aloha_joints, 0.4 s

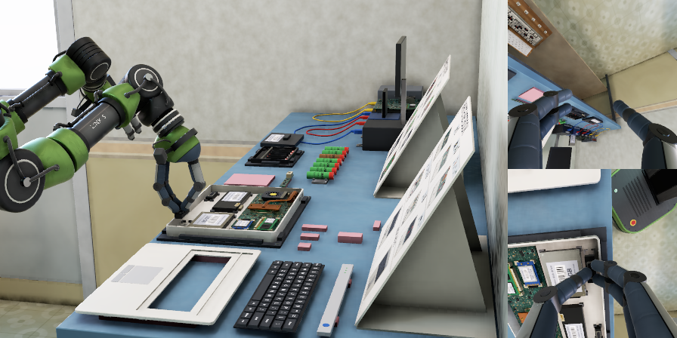R joints -41 10 102 -38 -95 -118, 470 24 57, 0 0 -100, -86 50 0, 0, tips 0 -9 145, 12 7 147, -12 7 147. L joints 15 -14 134 -48 -91 -84, 415 419 137, 49 28 -83, -40 91 8, 59, tips 0 39 146, 12 -37 147, -12 -37 147. Torso joints 630. Base. Camera 222 -1399 503, 26 93 -26, 96 -28 -3
[0.269, -0.240, 2.335, -0.840, -1.580, -1.471, 0.47, 0.000, 0.039, 0.146, 0.012, -0.037, 0.147, -0.012, -0.037, 0.147, -0.710, 0.167, 1.787, -0.660, -1.661, -2.067, 0.00, 0.000, -0.009, 0.145, 0.012, 0.007, 0.147, -0.012, 0.007, 0.147, 0.630, 0.000, 0.000, 0.000]

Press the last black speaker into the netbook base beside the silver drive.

[0.269, -0.240, 2.335, -0.840, -1.580, -1.471, 0.47, 0.000, 0.040, 0.145, 0.012, -0.037, 0.147, -0.012, -0.037, 0.147, -0.707, 0.158, 1.756, -0.657, -1.629, -2.043, 0.00, 0.000, 0.004, 0.139, 0.012, -0.003, 0.142, -0.012, -0.003, 0.142, 0.630, 0.000, 0.000, 0.000]
